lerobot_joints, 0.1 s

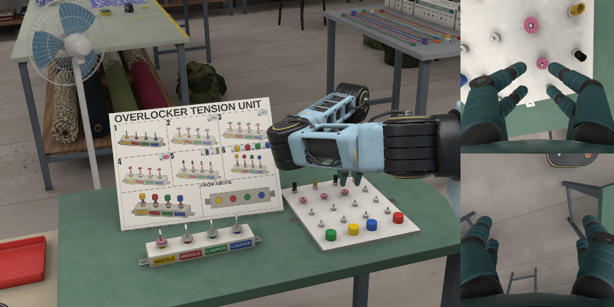R joints -1 119 18 123 -57 87 127, 361 -308 279, 0 0 -100, 0 100 0, 112, tips 19 -66 131, 19 66 131, -19 66 131, -19 -66 131. L joints 67 47 -70 88 -106 92 37, 522 253 69, -1 0 -100, 100 -1 -1, 27, tips 19 21 131, 19 -21 131, -19 -21 131, -19 21 131. Torso joints 721. Base. Camera -801 492 770, 90 5 -42, 3 -100 -5
{"right_j1.pos": -1.3, "right_j2.pos": 119.0, "right_j3.pos": 18.3, "right_j4.pos": 122.6, "right_j5.pos": -57.0, "right_j6.pos": 87.2, "right_j7.pos": 126.9, "right_grip.pos": 100, "right_thumb_x.pos": 18.6, "right_thumb_y.pos": -65.9, "right_thumb_z.pos": 131.2, "right_index_x.pos": 18.6, "right_index_y.pos": 65.7, "right_index_z.pos": 131.2, "right_middle_x.pos": -18.6, "right_middle_y.pos": 65.7, "right_middle_z.pos": 131.2, "right_ring_x.pos": -18.6, "right_ring_y.pos": -65.7, "right_ring_z.pos": 131.2, "left_j1.pos": 66.7, "left_j2.pos": 47.1, "left_j3.pos": -69.7, "left_j4.pos": 88.0, "left_j5.pos": -105.5, "left_j6.pos": 92.2, "left_j7.pos": 37.3, "left_grip.pos": 24, "left_thumb_x.pos": 18.6, "left_thumb_y.pos": 21.4, "left_thumb_z.pos": 130.9, "left_index_x.pos": 18.6, "left_index_y.pos": -21.5, "left_index_z.pos": 131.3, "left_middle_x.pos": -18.6, "left_middle_y.pos": -21.5, "left_middle_z.pos": 131.1, "left_ring_x.pos": -18.6, "left_ring_y.pos": 21.5, "left_ring_z.pos": 131.1, "t1.pos": 721.3, "forward.pos": 0.0, "left.pos": 0.0, "turn_left.pos": 0.0}

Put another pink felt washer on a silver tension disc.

{"right_j1.pos": -1.2, "right_j2.pos": 119.0, "right_j3.pos": 18.3, "right_j4.pos": 122.7, "right_j5.pos": -56.9, "right_j6.pos": 87.2, "right_j7.pos": 127.0, "right_grip.pos": 100, "right_thumb_x.pos": 18.6, "right_thumb_y.pos": -65.8, "right_thumb_z.pos": 131.2, "right_index_x.pos": 18.6, "right_index_y.pos": 65.7, "right_index_z.pos": 131.2, "right_middle_x.pos": -18.6, "right_middle_y.pos": 65.7, "right_middle_z.pos": 131.2, "right_ring_x.pos": -18.6, "right_ring_y.pos": -65.7, "right_ring_z.pos": 131.2, "left_j1.pos": 66.9, "left_j2.pos": 44.6, "left_j3.pos": -70.0, "left_j4.pos": 86.2, "left_j5.pos": -106.2, "left_j6.pos": 91.7, "left_j7.pos": 37.2, "left_grip.pos": 24, "left_thumb_x.pos": 18.6, "left_thumb_y.pos": 21.9, "left_thumb_z.pos": 130.9, "left_index_x.pos": 18.6, "left_index_y.pos": -21.8, "left_index_z.pos": 131.3, "left_middle_x.pos": -18.6, "left_middle_y.pos": -20.8, "left_middle_z.pos": 131.0, "left_ring_x.pos": -18.6, "left_ring_y.pos": 20.8, "left_ring_z.pos": 131.0, "t1.pos": 721.3, "forward.pos": -0.1, "left.pos": 0.0, "turn_left.pos": 0.0}
